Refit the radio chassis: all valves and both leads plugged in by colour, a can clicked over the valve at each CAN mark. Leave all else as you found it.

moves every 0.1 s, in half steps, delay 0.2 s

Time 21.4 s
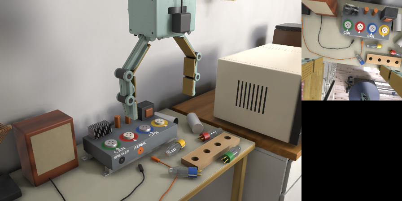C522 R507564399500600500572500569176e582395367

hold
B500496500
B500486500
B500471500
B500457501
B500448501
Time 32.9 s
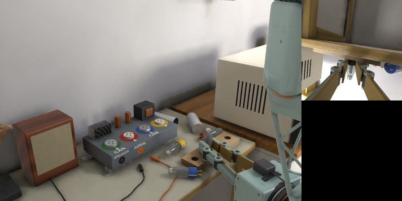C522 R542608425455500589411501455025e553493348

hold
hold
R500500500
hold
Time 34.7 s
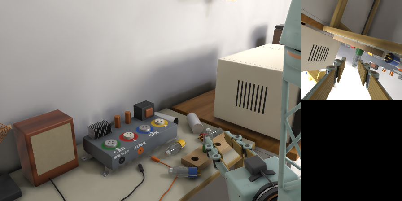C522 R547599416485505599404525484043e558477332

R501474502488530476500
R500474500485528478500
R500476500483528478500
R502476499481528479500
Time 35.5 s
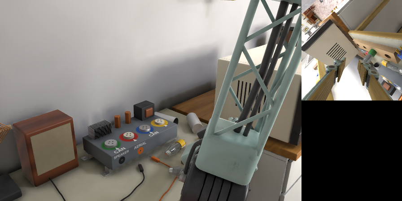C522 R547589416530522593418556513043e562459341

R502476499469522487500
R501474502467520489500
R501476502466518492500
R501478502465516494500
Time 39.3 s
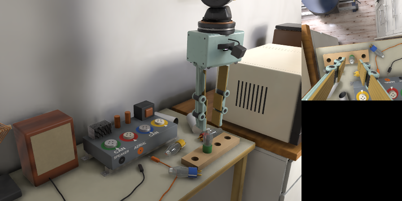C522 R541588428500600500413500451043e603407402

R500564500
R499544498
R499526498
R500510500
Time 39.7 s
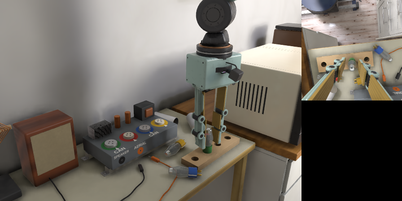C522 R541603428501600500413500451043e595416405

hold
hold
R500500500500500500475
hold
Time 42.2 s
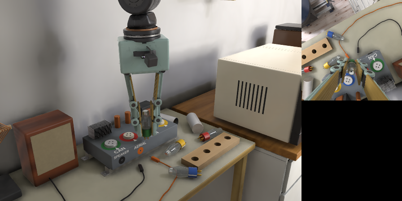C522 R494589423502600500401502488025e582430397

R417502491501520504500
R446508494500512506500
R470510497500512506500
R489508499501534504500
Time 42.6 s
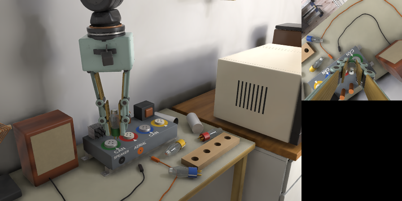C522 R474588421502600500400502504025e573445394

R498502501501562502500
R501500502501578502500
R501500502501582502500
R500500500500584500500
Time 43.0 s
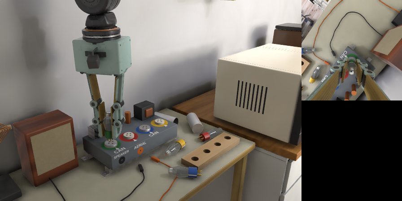C522 R472589420500600500406500535025e571448394

R500498500500582500500
R500500500500582500500
R500500500500584500500
R500500500500584500500
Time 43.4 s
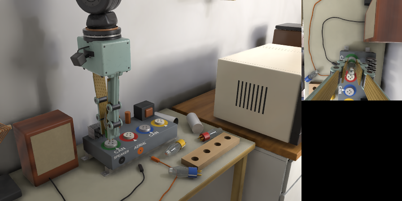C522 R472589420500600500442500582025e572447394

R500500500500584500500
R502500499500582500500
R500500500498582501500
R500498500498584501500
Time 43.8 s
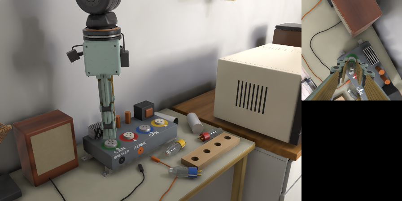C522 R472589420500600501499499600025e572447394

R500500500500584500500
R500500500500584500500
R500500500500582500500
R500500500500582500500
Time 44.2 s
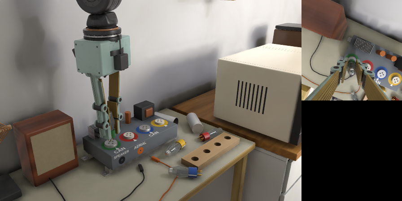C522 R472589420500600500557500582025e572447394

R500500500500584500500
R500500500500584500500
R500498500500578500500
R500500500500552500500
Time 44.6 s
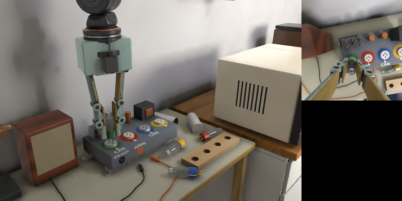C522 R472589420500600500594500535025e572447394

R500500500500524500500
hold
hold
hold
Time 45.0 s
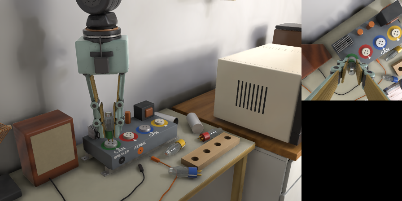C522 R472589420500600500600500504025e572447394

hold
R500504500
R500508500500502500500
R501512502
R501514502
R500514500
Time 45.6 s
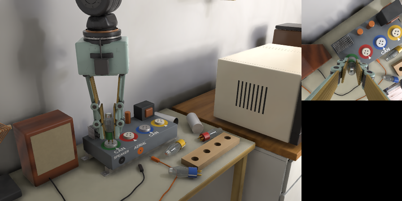C522 R472590420500600500600500504025e571448394

R500512500
R500508500
R500506500
hold
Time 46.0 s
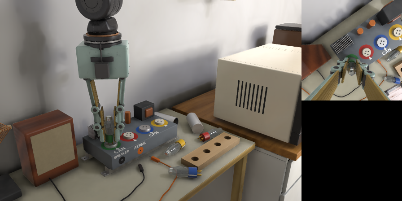C522 R472592421500600500600500504025e571449394

hold
R500514500
R500522500
R500530500
R500532500
R500528500
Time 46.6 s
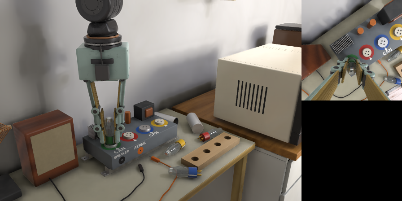C522 R472594421500600500600500504025e571450394

R500530500
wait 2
R500514500
R500500500
R500496500
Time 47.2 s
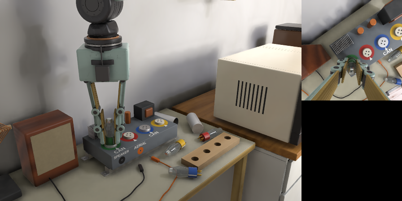C522 R472594421500600500600500504025e570450395

hold
hold
R500496500502500499516
hold
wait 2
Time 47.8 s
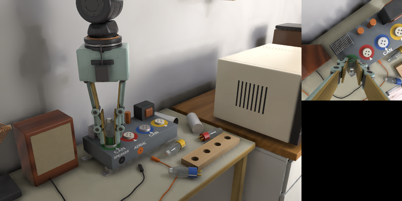C522 R472594421500600500600500504025e571450394

R500502500
hold
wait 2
R500486500
R500468500
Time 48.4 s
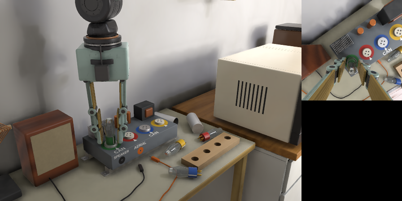C522 R472594421500600501600500504042e571449394

R500440500
R500422500
R508416498497494499500
R515424495494488495500
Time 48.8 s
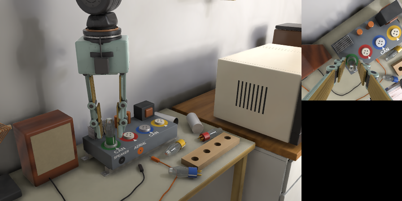C522 R472587421500600501600500504042e572446393

R526444490493480492500
R533462485490474488500
R543476482488468487500
R545484484487466485497
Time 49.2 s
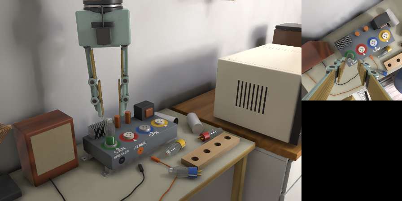C522 R475572420502600498599499512042e577437393

R548488480487464485500
R548492480487464485500
R550498480487464485500
R550500480487466485500
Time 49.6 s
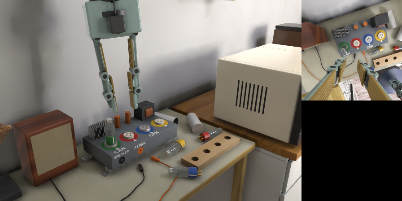C522 R484567416511599492593493535039e578434394

R550504478486464483500
R548506480486464483500
R541518483487464485500
R536528487487464485500
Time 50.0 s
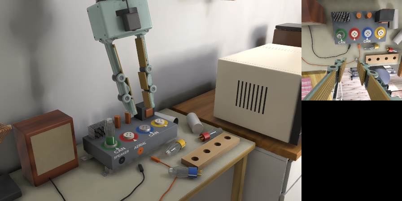C522 R494567412522597488580489558039e579434394

R528540489489464485500
R522548491489466485500
R520548491489466485500
R521550493487464485500
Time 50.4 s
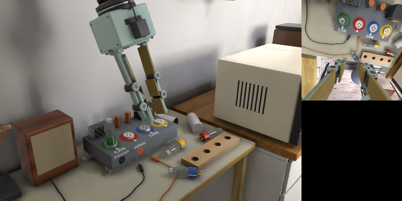C522 R502572409534593487561489578039e575440393

R520550491488464487500
R522548491489464487500
R522548491489466487500
R518550492490466488500
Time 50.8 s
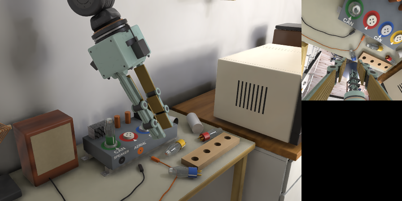C522 R506582407545588488539492592039e569452392

R519548494490468488500
R515542493491474490500
R510534497494482494500
R506522498497490497500
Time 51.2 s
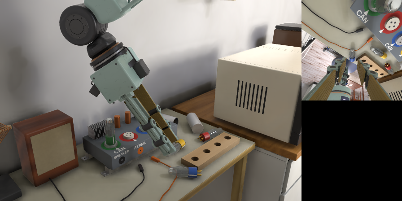C522 R510592405555583494515498599039e564463389

R504510499
hold
R500500500
hold
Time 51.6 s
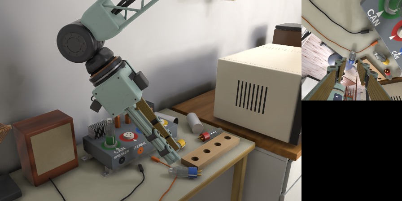C522 R512597405558581496506501600039e562468388

R500504500
R498516501
R498532501501500502500
R498550501
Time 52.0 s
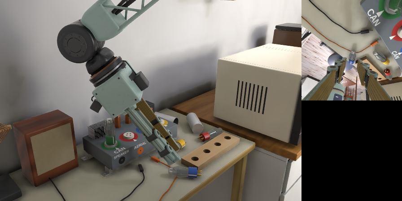C522 R512597405558581496506500600039e562468388

R500556500
R498546501
R498526501
R498510501
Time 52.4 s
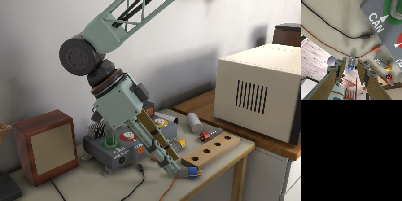C522 R511606405558582496506500600039e560474388

hold
hold
R500498500501500502473
hold
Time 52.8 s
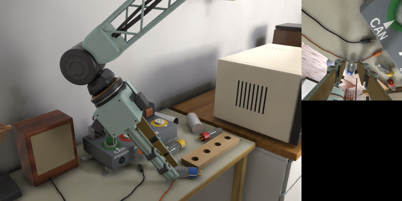C522 R511610405558582496506500600039e559476388

hold
hold
hold
hold
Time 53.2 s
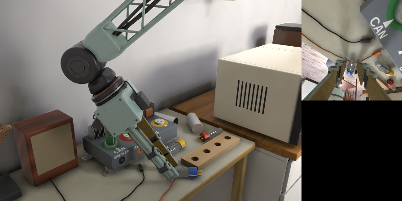C522 R511610405557582497506500600028e560475388

hold
hold
hold
hold
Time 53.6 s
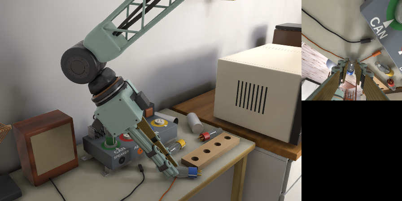C522 R511610405557582497506500600022e560475388

R500490500
R500478500
R499464503497498505500
R498454507497496509500
R497448511493492519500
R494450514492490528500
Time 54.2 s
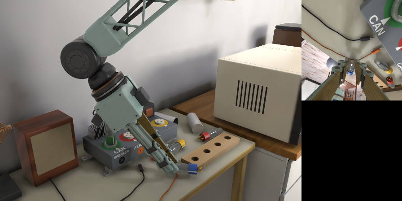C522 R511606405556583497505501600022e561471388

R493452517489488533500
R492454519488488533500
R492456519488488533500
R493456519488488535500
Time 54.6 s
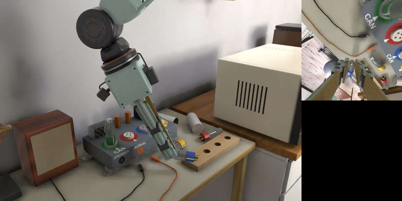C522 R510596408541591496498506600022e569451390

R493454519488486535500
R494454521488486535500
R492454519488488533500
R493456519488488533500
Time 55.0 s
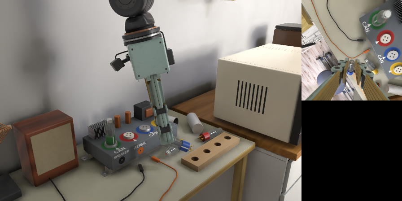C522 R509587412519598491485512598022e581430394

R492460521488486533500
R492468528488486533500
R488480535486486534500
R486490540486486534500
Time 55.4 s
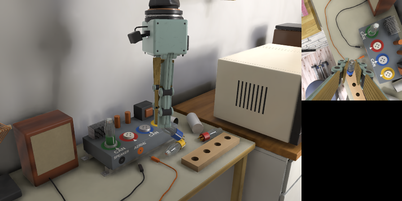C522 R507578416496599484473514595022e593416400

R485496545486488534500
R485500545488488533500
R485502545488488535500
R485500545486486536500
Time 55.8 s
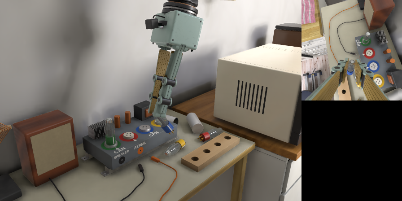C522 R505575424475593475460514591022e601412410

R485500545486486536500
R484500547486486536500
R483500545486486536500
R483500545486488536500
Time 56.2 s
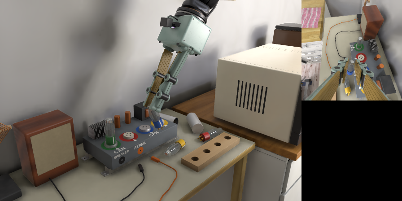C522 R502575433457583465449510585022e605416423

R485504538488490533500
R487508531490492528500
R492512519493494519500
R495512510
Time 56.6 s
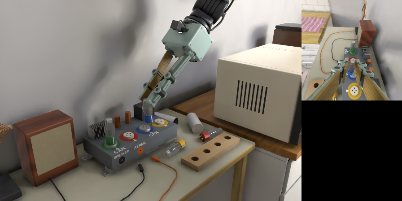C522 R499575442443568454440503580022e606425437

hold
hold
R499500498500500500500
hold
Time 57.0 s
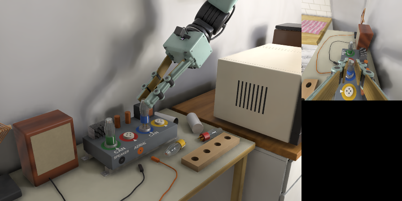C522 R498578445439562451437500578022e606431443

hold
R499504498
R499508496502500499500
R499514496
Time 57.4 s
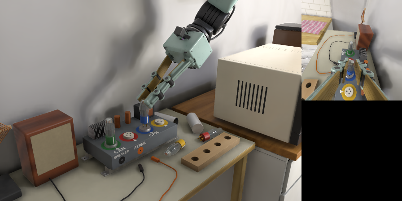C522 R498578445439562451437500578022e605431442

R499514498
R498514501
R500516500
R500512500
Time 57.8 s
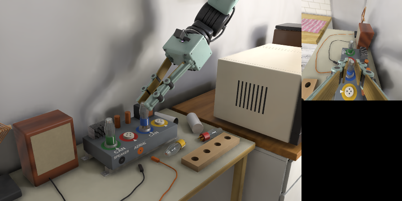C522 R498580445439563451437499578022e605432442

hold
hold
R499516498501500497500
R499524498
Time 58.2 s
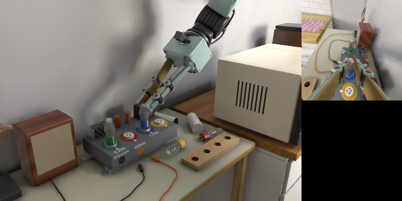C522 R498581445439562451437499578021e604433443

R500532500503500495500
R500538500
hold
R499534498
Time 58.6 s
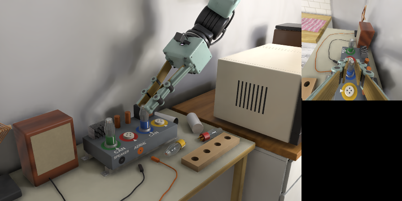C522 R498582445439562451437499578022e604434443

R497532497
hold
hold
R497524497
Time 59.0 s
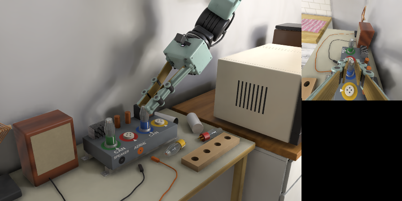C522 R498582445438561450437500578021e604435444

R497516497505500494500
R497506497503500497500
R497500497
R497498497
hold
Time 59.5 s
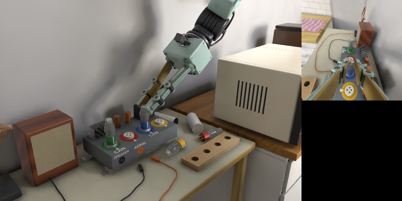C522 R498582445439562451437500578021e604435444

hold
hold
R500498500498500501515
hold
hold
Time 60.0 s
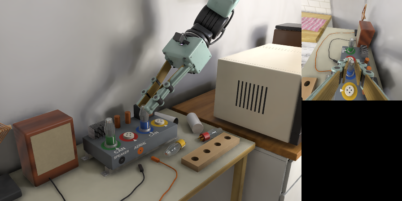C522 R498582445440563452437500578021e604433443

hold
R500502500
hold
hold
